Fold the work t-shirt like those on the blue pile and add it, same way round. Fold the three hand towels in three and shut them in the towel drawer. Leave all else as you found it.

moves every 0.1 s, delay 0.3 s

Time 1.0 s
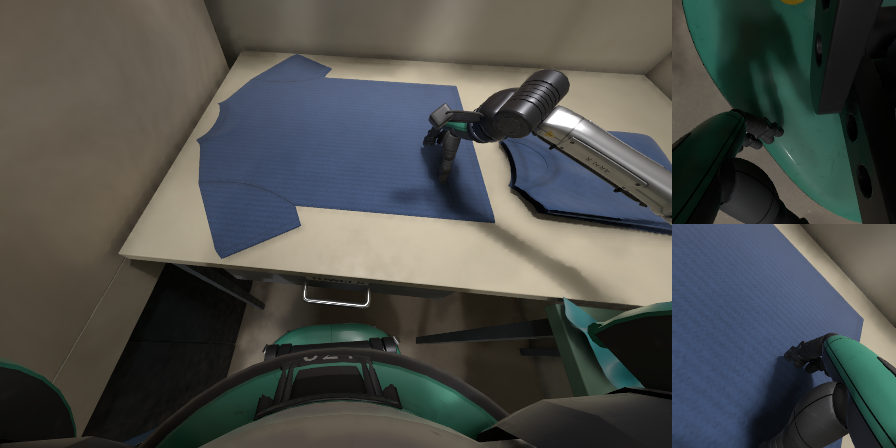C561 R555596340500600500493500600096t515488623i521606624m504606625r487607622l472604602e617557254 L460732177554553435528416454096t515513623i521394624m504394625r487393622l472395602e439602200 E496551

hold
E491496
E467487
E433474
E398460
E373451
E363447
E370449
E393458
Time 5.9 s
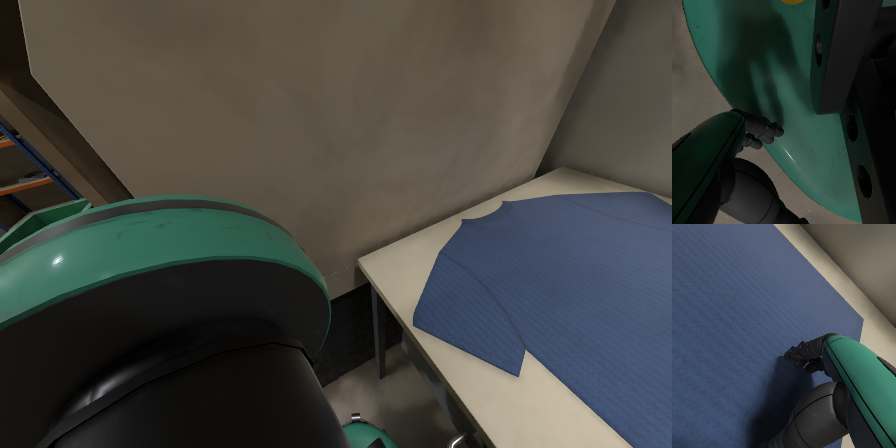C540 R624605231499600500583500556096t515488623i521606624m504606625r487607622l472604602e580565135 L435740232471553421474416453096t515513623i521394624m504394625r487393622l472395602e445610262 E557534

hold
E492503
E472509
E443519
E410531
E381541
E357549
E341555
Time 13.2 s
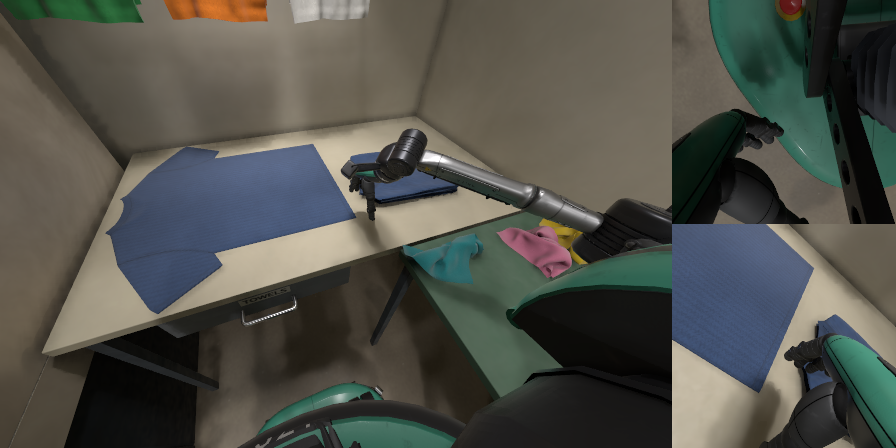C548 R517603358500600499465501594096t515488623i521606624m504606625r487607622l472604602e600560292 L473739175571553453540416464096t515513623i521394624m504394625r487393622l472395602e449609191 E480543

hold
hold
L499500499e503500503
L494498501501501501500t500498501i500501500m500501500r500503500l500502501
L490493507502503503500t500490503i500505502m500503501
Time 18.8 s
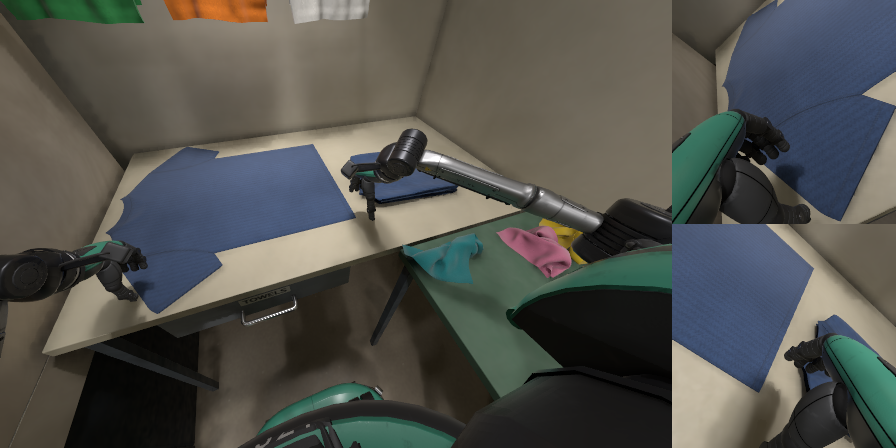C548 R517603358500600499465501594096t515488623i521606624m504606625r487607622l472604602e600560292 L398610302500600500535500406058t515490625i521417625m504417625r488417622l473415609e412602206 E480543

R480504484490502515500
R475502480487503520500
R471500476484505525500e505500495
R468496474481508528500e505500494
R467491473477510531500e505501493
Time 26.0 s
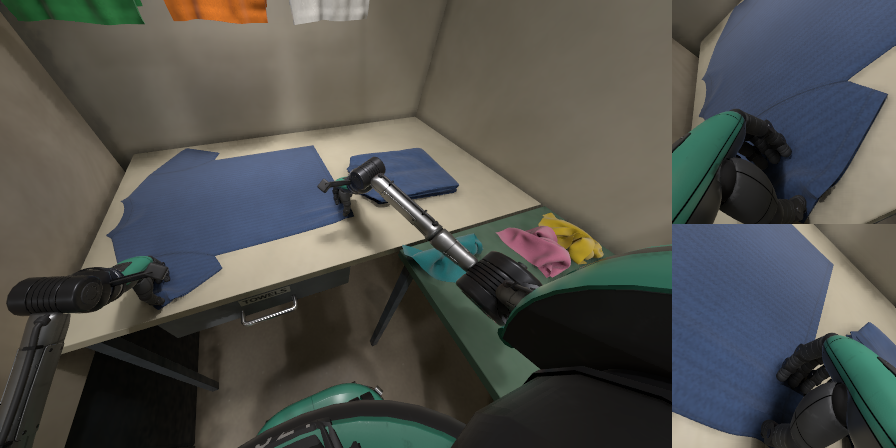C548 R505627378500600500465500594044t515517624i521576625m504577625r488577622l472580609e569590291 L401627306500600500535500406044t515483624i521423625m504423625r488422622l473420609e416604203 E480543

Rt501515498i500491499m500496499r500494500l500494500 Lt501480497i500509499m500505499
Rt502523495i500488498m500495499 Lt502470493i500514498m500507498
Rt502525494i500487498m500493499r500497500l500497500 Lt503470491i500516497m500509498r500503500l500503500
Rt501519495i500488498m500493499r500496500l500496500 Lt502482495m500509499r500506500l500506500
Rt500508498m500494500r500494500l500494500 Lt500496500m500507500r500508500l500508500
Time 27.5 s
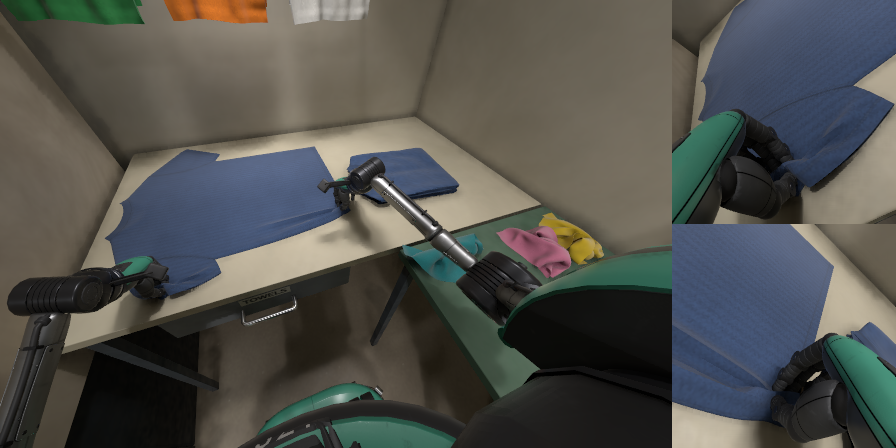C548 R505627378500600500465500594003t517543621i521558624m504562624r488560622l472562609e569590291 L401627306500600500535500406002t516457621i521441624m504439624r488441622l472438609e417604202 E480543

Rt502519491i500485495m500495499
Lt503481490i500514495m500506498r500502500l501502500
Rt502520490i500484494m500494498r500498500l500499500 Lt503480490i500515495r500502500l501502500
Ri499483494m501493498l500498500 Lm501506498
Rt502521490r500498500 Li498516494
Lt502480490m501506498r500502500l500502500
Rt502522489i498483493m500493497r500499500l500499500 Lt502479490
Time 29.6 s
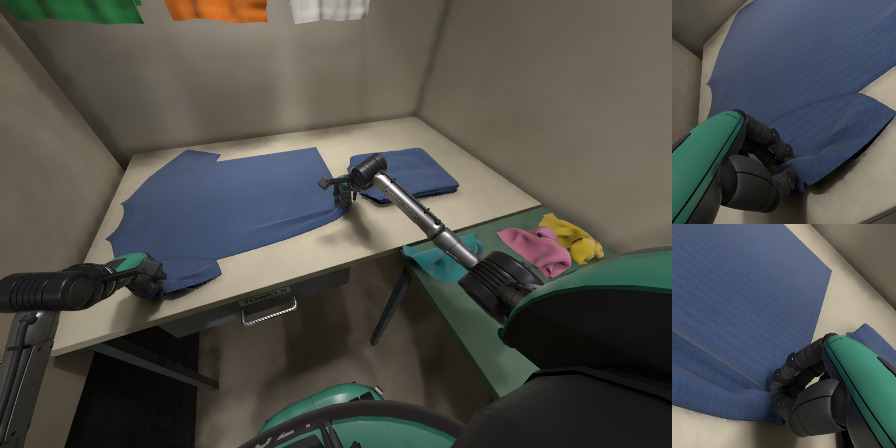C548 R506624377500600500465500594000t517546621i525557625m504556624r488551622l472553609e570590291 L401622305500600500535500406000t517454622i524441626m504446624r488448622l473447609e416604203 E480543

hold
Lt502477488i497520492
Lr500501500
hold
hold
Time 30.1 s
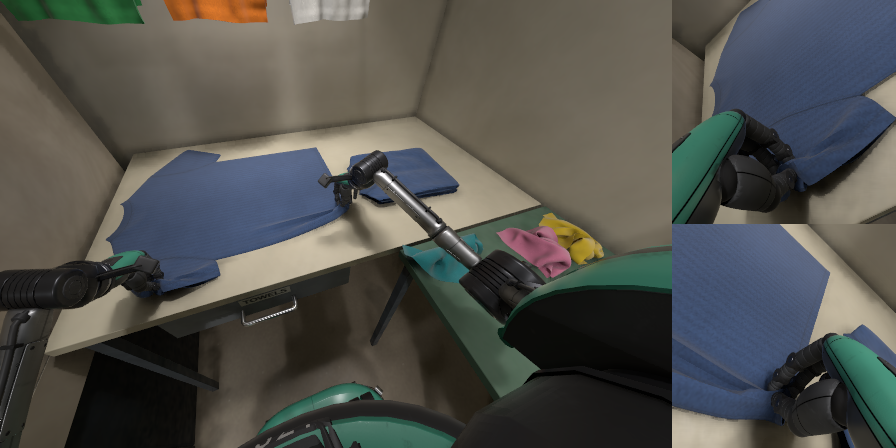C548 R506622377500600500465500594000t517546621i525557625m504555624r488551622l472552609e570589291 L401620304500600500535500406000t517454622i522441626m504447624r488449622l472448609e415603203 E480543

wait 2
R501500496 L501500496
R503500492 L503500492
R505500487 L504499488499500499500
R507499483 L506499484498500499500
R507500481 L507500482497500499500
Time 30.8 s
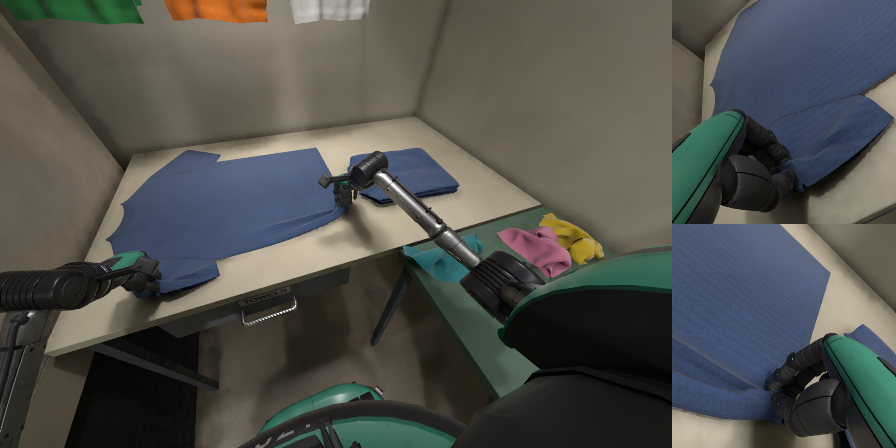C548 R506622375500600500465500594000t517546621i525557625m504555624r488551622l472552609e571589291 L402620303500600500535500406000t515454622i519440626m503447624r488450622l472448609e415603203 E480543

R507499482 L507500482497500499500
R506500482 L506500483
R507500482 L506500483498500499500
R507500482 L507500482497500499500
R507500482 L507500483497500499500
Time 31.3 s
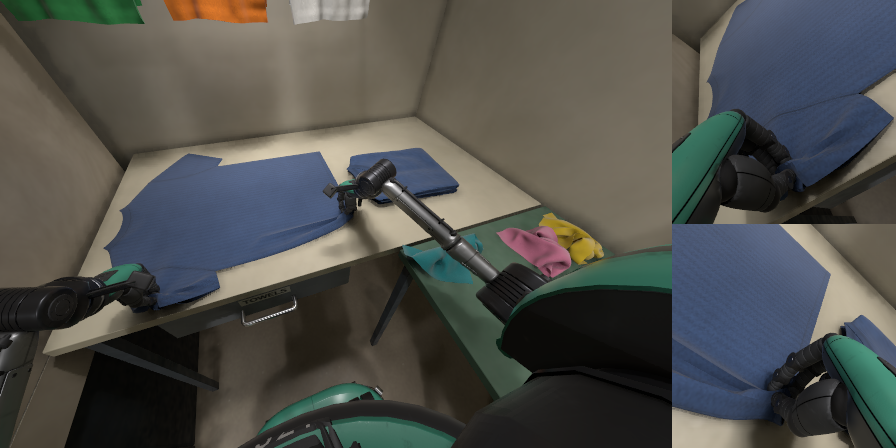C548 R509622367500600500465500594000t517546621i525557625m504555624r488551622l472552609e577591286 L405620295501600497535496406000t515454622i519440626m503447624r488450622l472448609e416603197 E480543

R505500485 L505500486
R504500489 L504500490498500500500
L502500495
hold
hold
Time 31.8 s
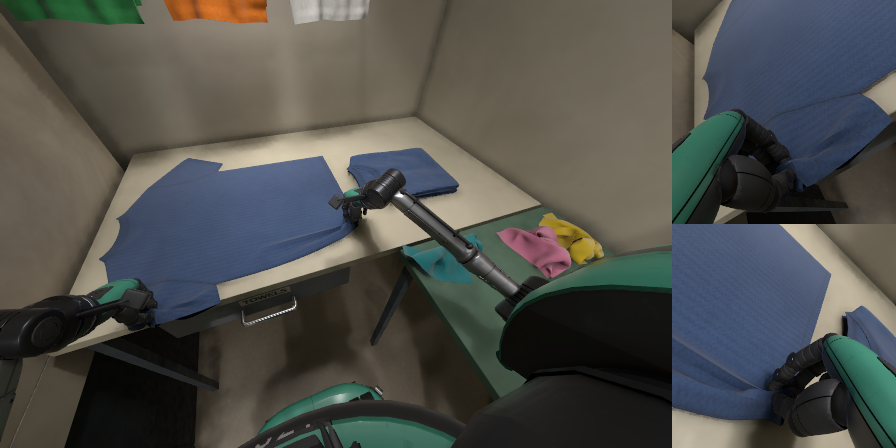C548 R512622359500600500465500594000t517546621i525557625m504555624r488551622l472552609e583592280 L408620287503600493535493407000t515454622i519440626m503447624r488450622l472448609e418603190 E480543

hold
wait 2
R500504500
R499508501
R499510502
R500508503
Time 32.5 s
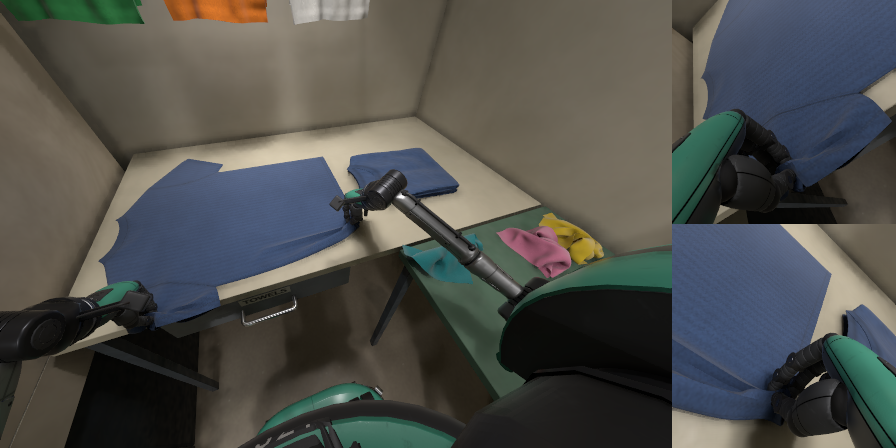C548 R513622358500600500465500594000t517546621i525557625m504555624r488551622l472552609e584592279 L408620286503600492535492407000t515454622i519440626m503447624r488450622l472448609e418603189 E480543

R500505502
hold
hold
hold
R501501498
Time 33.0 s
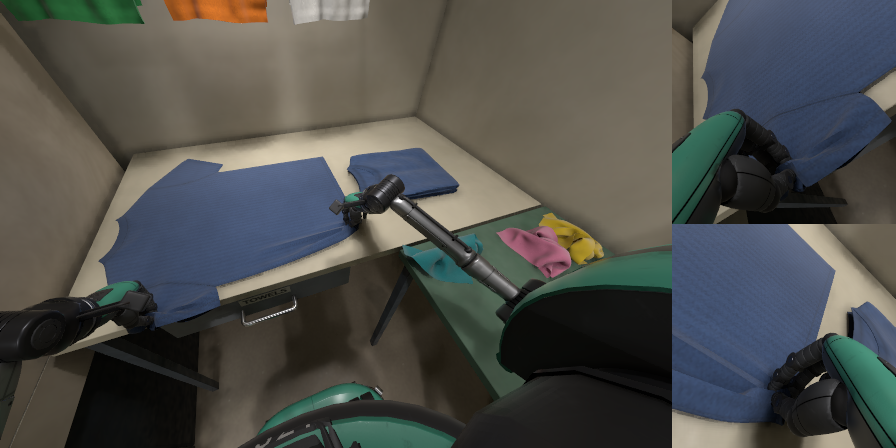C548 R512626359500600500465500594000t517546621i525556625m504555624r488551622l472552609e583592279 L408620286503600492535492407000t515454622i519440626m503447624r488450622l472448609e418603189 E480543

R501501496t501515493i495486495m500496498r500502500l500502500
R502501495t499498500i496496498m500502500r500508500l500506500
R502501495t499490503i498501500m500503501l500507500
R502501496t499482503i498508500m500510501r500510500l500509500
R502501496t500487503i498504500m500505501r500504500l500505500
R502501495t500484502i498509500m500508501r500507500l500508500
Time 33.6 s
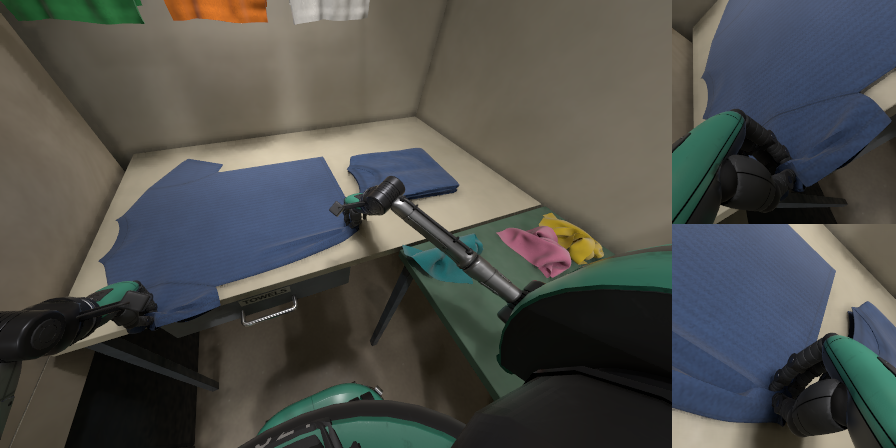C548 R513626358500600500465500594000t516546621i523557626m504556624r488553622l472555609e584593278 L408620286503600492535492407000t515454622i519440626m503447624r488450622l472448609e418603189 E480543

R502501495t500489501i498505500m500501501r500503500l500504500
R502501495t500485500i499511499m500506500r500508500l500508500
R502501495t500491500i500506500m500501500r500502500l500503500
R502501495t500488499i501506500m500507499r500507500l500507500
R501501495i501501500
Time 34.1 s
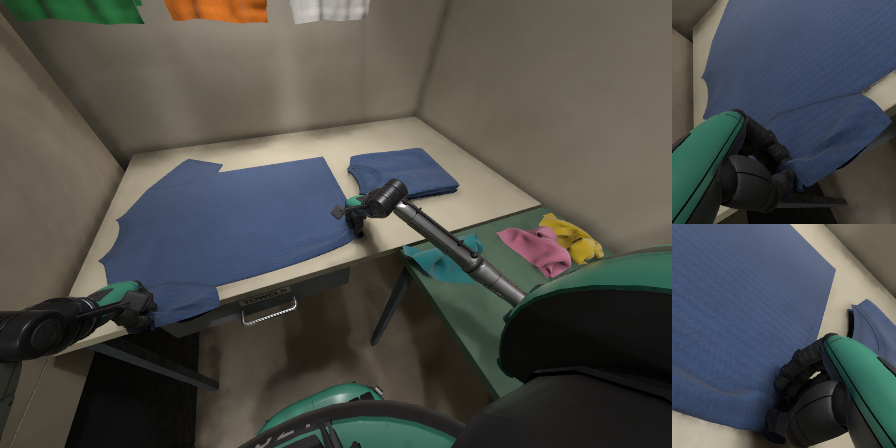C548 R514626355500600500465500594023t515527625i520566625m504565626r488564622l472566609e585592277 L408620286503600492535492407000t515454622i519440626m503447624r488450622l472448609e418603189 E480543

R501501495t500487499i501506501m500512500r500510500l500509500
R502500496t500493499i501503500m500507500r500505500l500505500 L500499499501500500500
R502500496t500497500i500509500m500512500r500509500l501507500
R502500495t500502501i500508500m500510500l501506500e506497499 L500500500
R502497495t500502501i500509500m500510500r500506500
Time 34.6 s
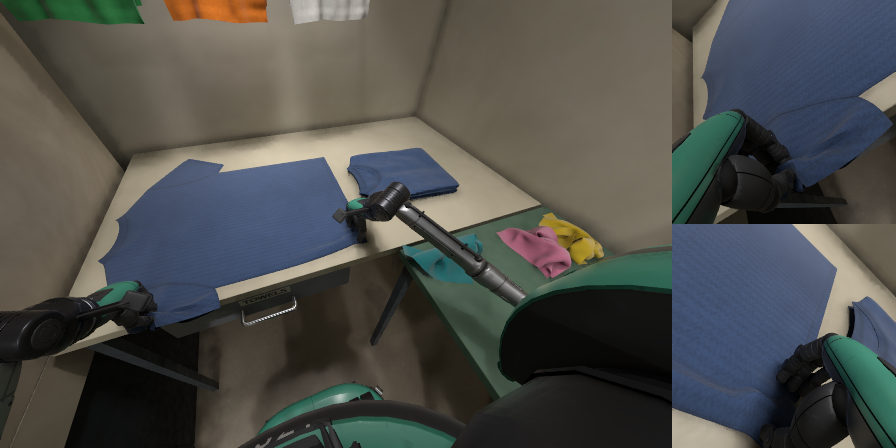C548 R514626353500600500465500594046t515512624i521574625m504573625r488574622l472575609e587592275 L408620286503600492535492407000t515454622i519440626m503447624r488450622l472448609e418603189 E480543

R503494495t500504501i500501500m500500501r500500499l500501500
R505491493t500507500i500495500m500497500r500495500l500496500
R507490491t500503500i500498500m500498500r500498500l500499500
R508492489t500503500i500495500m500495500r500498500l500498500
R508496488m500495500r500499500
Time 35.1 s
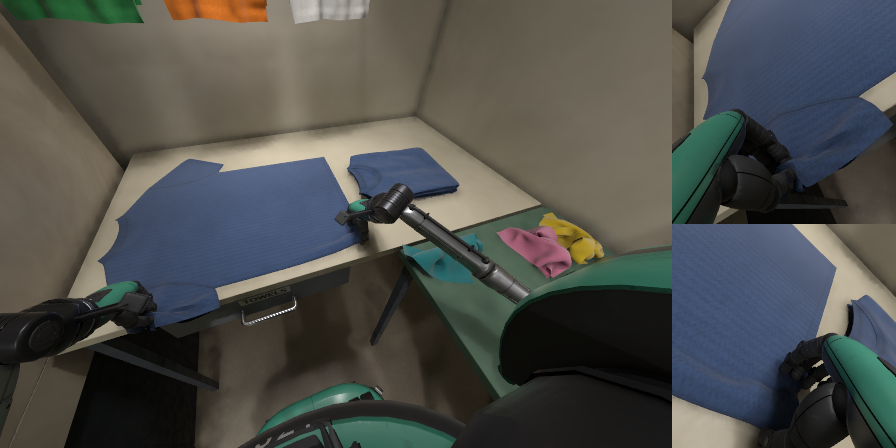C548 R516625350500600500465500594060t515511624i521585625m504587625r488583622l473584609e590591274 L408620286503600493535493407000t515454622i519440626m503447624r488450622l472448609e418603189 E480543

R506498492m500495500
R502499497500499500500t500505500i500498500m500499500
Rt501512498i500494499m500498499
Rt500499500i500499500m500499500
R500501499i500501500
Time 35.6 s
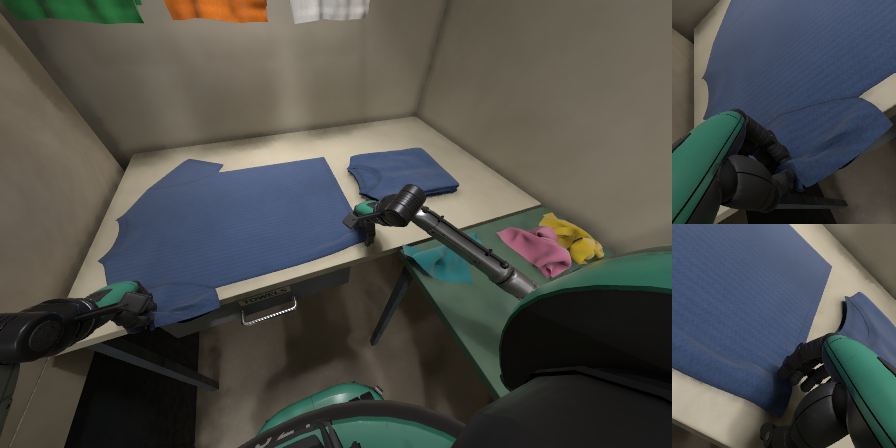C548 R519622346500600500465500594048t515516624i521578626m504579625r488578621l473581609e594589271 L408620286503600493535493407000t515454622i519440626m503447624r488450622l472448609e418603189 E480543

R501504497
R501507494
R501509494
R501508496
R501507497
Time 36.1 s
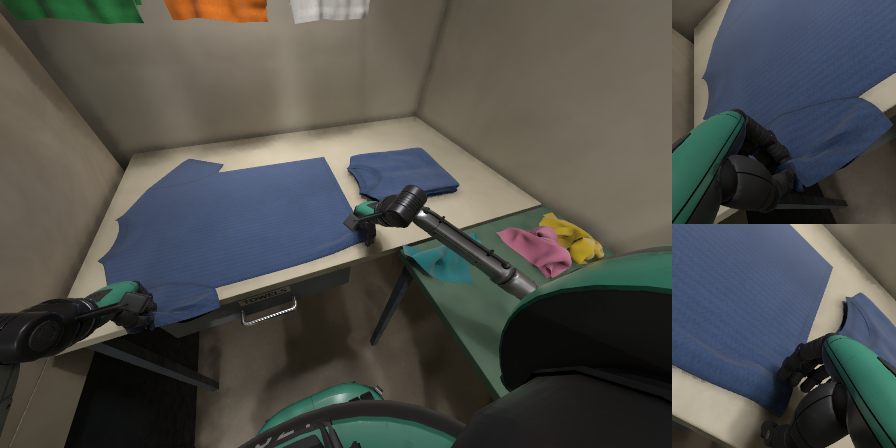C548 R519623345500600500464500593046t515517624i521577625m504578625r488578622l473580609e595589270 L408620286503600493535493407000t515454622i519440626m503447624r488450622l472448609e418603189 E480543

R501506498
hold
hold
hold
R499503501t500503500i500497500m500498500r500497500l500498500
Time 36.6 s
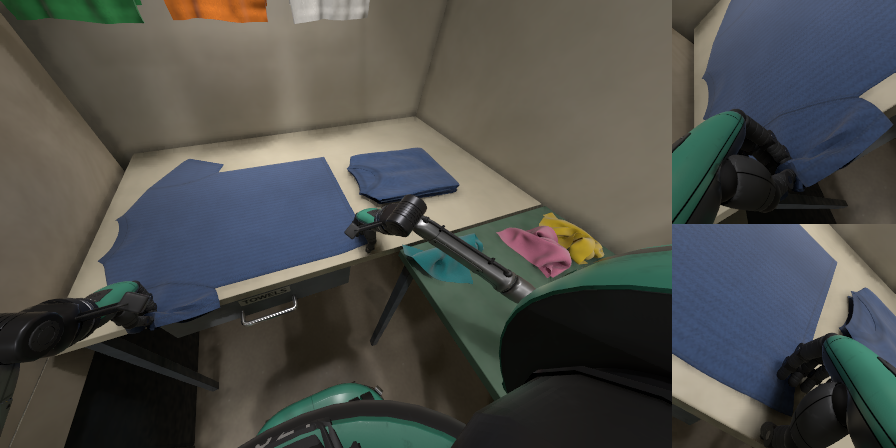C548 R520626343500600501464499593047t515516624i521577625m504578625r488578622l473580609e596589268 L408620286503600493535493407000t515454622i519440626m503447624r488450622l472448609e418603189 E480543

R499503502t500504500i500498500m500499500r500494500l500494500
R499503502t501515498i500493499m500497500
R499503502t500504500i500496500m500497500l500498500
R499503503t500503500i500496500m500496500r500496500l500496500
R499502503t500501501i500497501m500496501r500495500l500496500
R499502502i500497501m500497501r500495500l500496500
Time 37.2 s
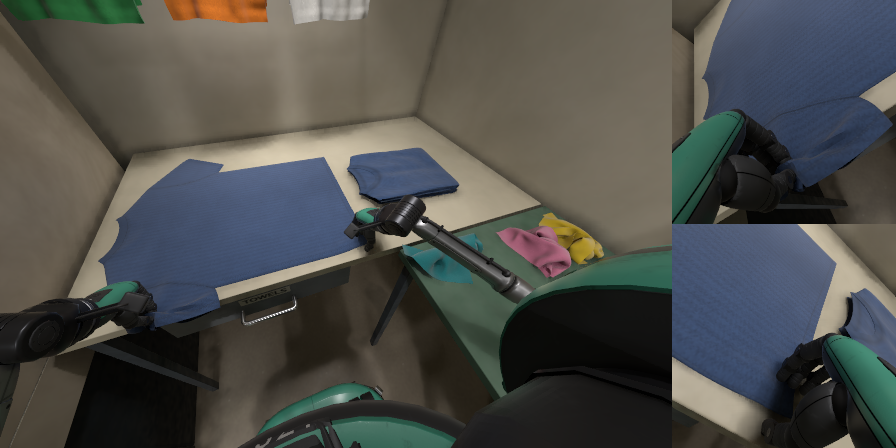C548 R520627344500600501464499593038t515522624i521575625m504575625r488573622l473575609e595589269 L408620286503600493535493407000t515454622i519440626m503447624r488450622l472448609e418603189 E480543

R499503502t500503500i500497500m500496500r500495500l500496500
R499503502t500504500i500495500m500496500r500495500l500495500
R499503502t500504500i500495500m500493500r500495500l500495500
R499503502t500504500m500496500r500495500l500495500
R499503502t500504500i500495500m500496500r500495500l500495500
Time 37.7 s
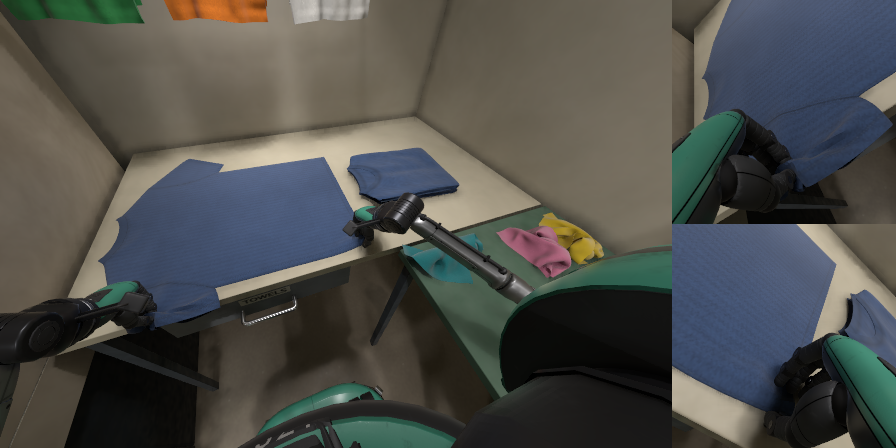C548 R519626346500600501464499593027t515527624i521568625m504569625r488567622l473570609e594590270 L408620286503600493535493407000t515454622i519440626m503447624r488450622l472448609e418603189 E480543

R499503502t499504500i500495500m500496500r500495500l500495500
R499503502t499504500r500495500l500494500
R499503502t500505500i500495500m500496501r500495500l500494500
Rt500505500i500495500m500496501r500495500l500494500
R500503500t500505500i500495500m500496500r500495500l500494500
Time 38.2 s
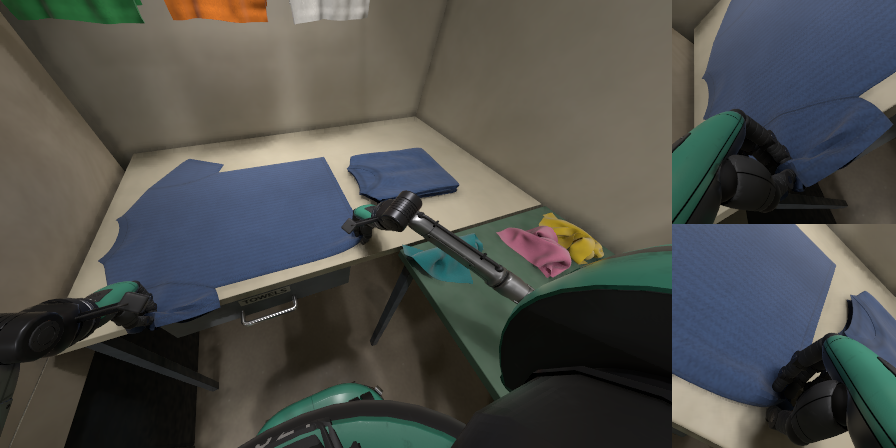C548 R518626347500600501464499593014t515533625i521561625m504561625r488559622l472562609e593590271 L408620286503600493535493407000t515454622i519440626m503447624r488450622l472448609e418603189 E480543

Rt500506500i500494500m500495500r500495500l500494500
Rt500507500i500494500m500495500r500495500l500494500
Rt500508499i500498499m500495500r500496500
Rt500508499i500499499m500494500
Rt501506498i500498499m500498499
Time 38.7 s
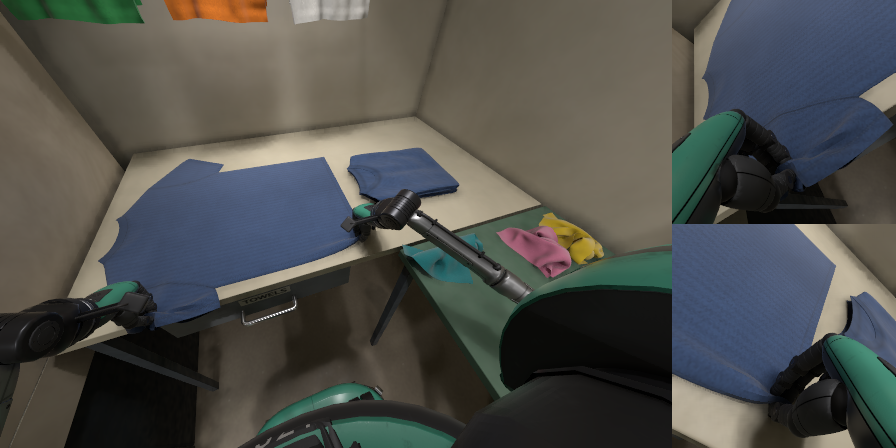C548 R518626348500600501464499593003t515537625i521555626m504555625r488551622l472553610e593590271 L408620286503600493535493407000t515454622i519440626m503447624r488450622l472448609e418603189 E480543

Rt502520493i499488496m500495497
Rt504532486i498482492m501492495
Rt505539481i498479490m501490495
hold
R500501500i496481491
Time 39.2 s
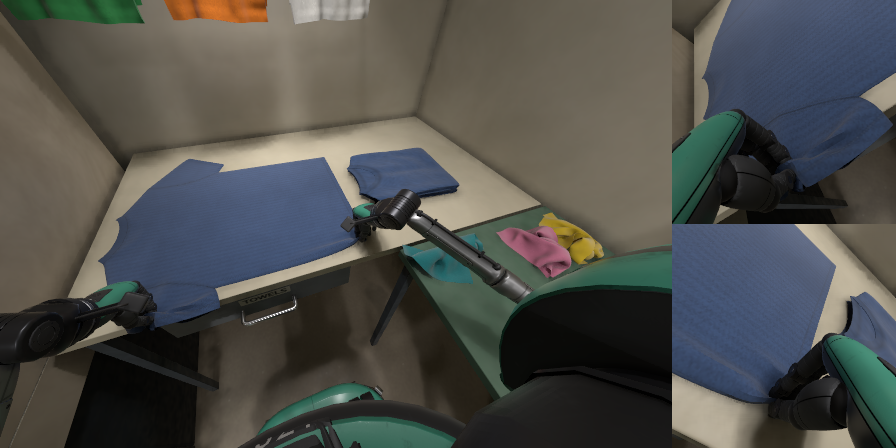C548 R518626348500600501464499593000t514538626i521551626m504553626r488547622l472549610e593590271 L408620286503600493535493407000t515454622i519440626m503447624r488450622l472448609e418603189 E480543

R500497500
R500492502
R500486503
R499485502
R499491501
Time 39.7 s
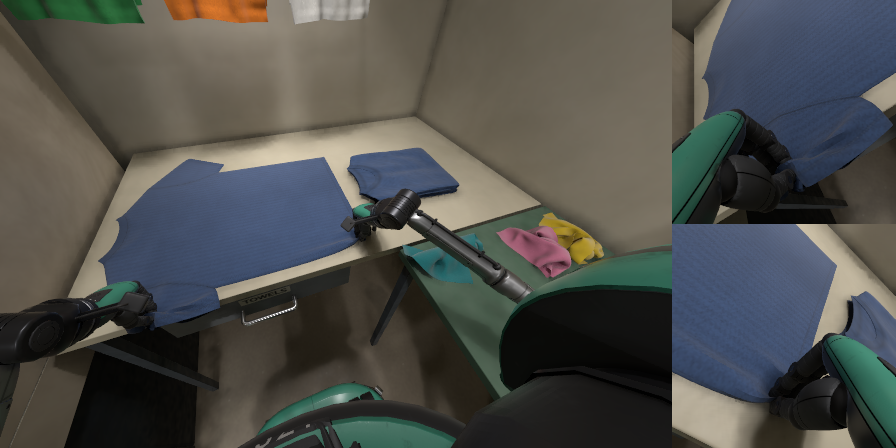C548 R518626347500600500464500593000t514541625i521552626m504551625r488547622l472549610e593590271 L408620286503600493535493407000t515454622i519440626m503447624r488450622l472448609e418603189 E480543

hold
hold
hold
R500498502 L499495503
R499495504499500500500 L498489506
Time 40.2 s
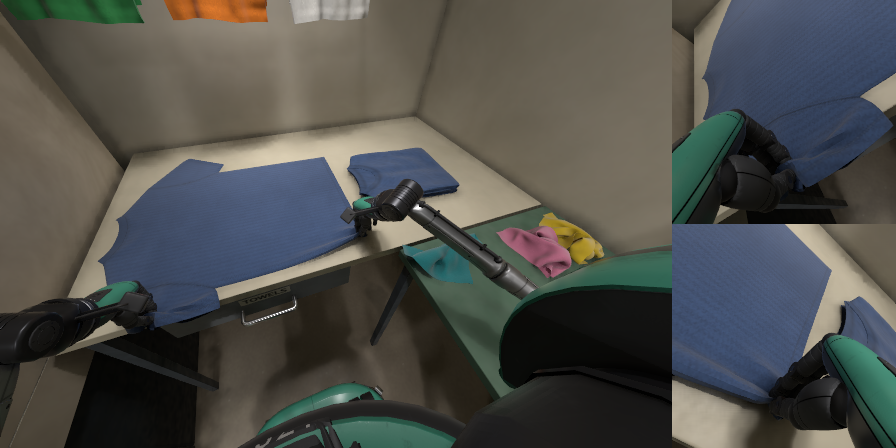C548 R518621348500600500464500593000t514541625i521552626m504551625r488547622l472549610e592589273 L408620286503600493535493407000t515454622i519440626m503447624r488450622l472448609e418603189 E480543

R498493506 L496482511
R497491508498500499500 L495479514
R497491509498501499500 L493478517
R497491510498501499500 L493479518
R497493510498500499500 L492481520
R497494511498500499500 L492483522
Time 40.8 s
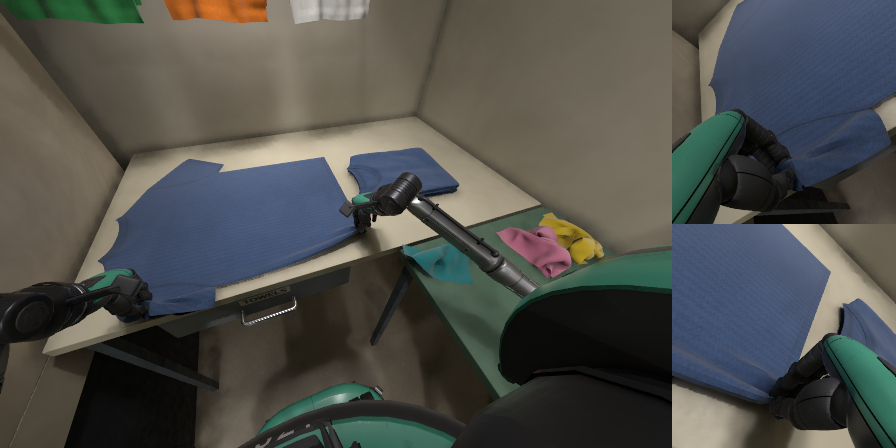C548 R517619350501600499464502593000t514541625i521552626m504551625r488547622l472549610e590589276 L407614290503600493535493407000t515454622i519440626m503447624r488450622l472448609e415603196 E480543

R496495511498500500500 L492486524
R496496511498500500500 L492487524
R496496511498500499500 L491489525
R496496511498500499500 L491489525
R496497511 L491491526
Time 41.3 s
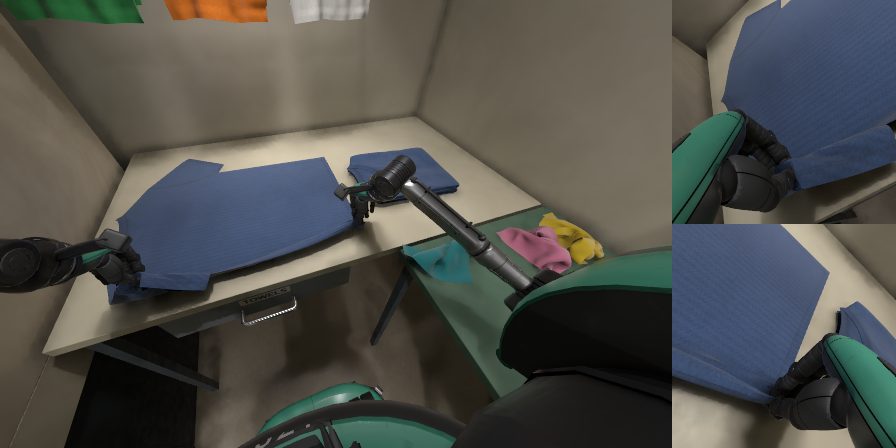C548 R515615356502600495465506593000t514541625i521552626m504551625r488547622l472549610e586589282 L403605301503600493535492407000t515454622i519440626m503447624r488450622l472448609e410601211 E480543

R496497511499500500500 L491492526
R496498511498500499500 L491493526
R496498511 L491494526
R496499512498500499500 L490497527
R496500512 L490499527
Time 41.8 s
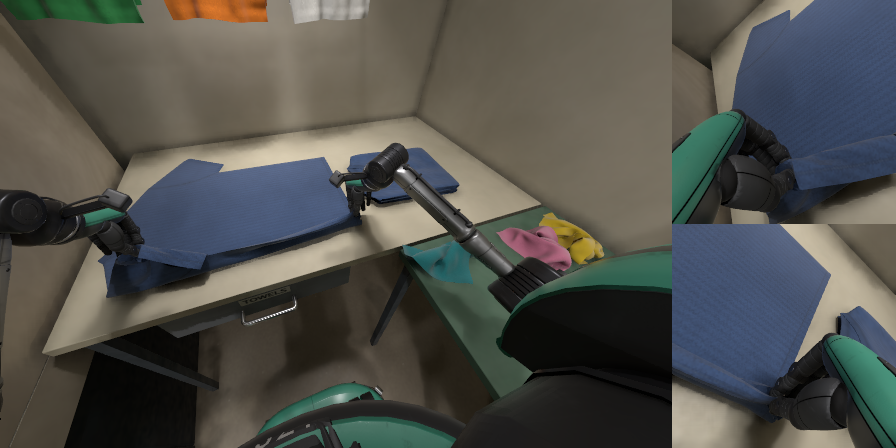C548 R513614361503600491465509593000t514541625i521552626m504551625r488547622l472549610e580588287 L398600314503600492535492407000t515454622i519440626m503447624r488450622l472448609e407596225 E480543

R496500512498500500500 L491502527
R496501511498500500500 L491504527
R497503511498500499500 L491507526
R496504511498500499500 L491508525
R496503512498500499500 L491510525
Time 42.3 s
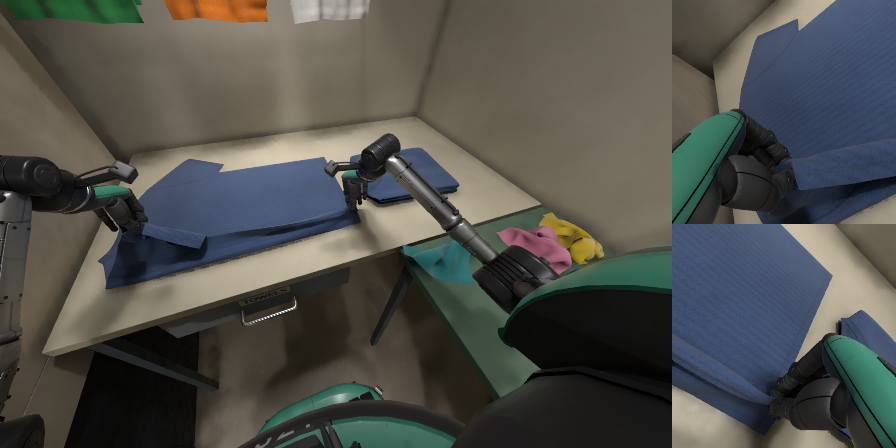C548 R511614367505599488465513593000t514541625i521552626m504551625r488547622l472549610e575586292 L393599328503600492535492407000t515454622i519440626m503447624r488450622l472448609e407591236 E480543

R497504511 L491510525
R496505511498501499500 L492512524
R496506511 L492513524
R497505511498500499500 L492515523
R497506510 L493517522
